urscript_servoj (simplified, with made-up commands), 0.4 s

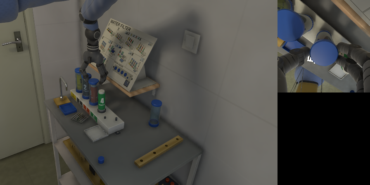R joints 99 17 -128 83 -55 12 -119, 861 -98 198, 0 0 -100, 10 -100 0, 53, tips 0 -39 177, 15 36 178, -15 36 179. Torso joints 917. Base. Camera -124 -708 814, 81 28 -51, 37 -92 8
servoj([1.7293, 0.2992, -2.2412, 1.4456, -0.9661, 0.2130, -2.0768])
rq_move(167)
set_thumb([0.000, -0.039, 0.177])
set_index([0.015, 0.036, 0.178])
set_middle([-0.015, 0.036, 0.179])
set_torso([0.917])
set_base([0.000, 0.000, 0.0000])

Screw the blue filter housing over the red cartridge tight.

servoj([1.7083, 0.3121, -2.2021, 1.4378, -0.9997, 0.1957, -2.0849])
rq_move(197)
set_thumb([0.000, -0.019, 0.172])
set_index([0.015, 0.023, 0.175])
set_middle([-0.015, 0.022, 0.175])
set_torso([0.918])
set_base([0.000, 0.000, 0.0001])
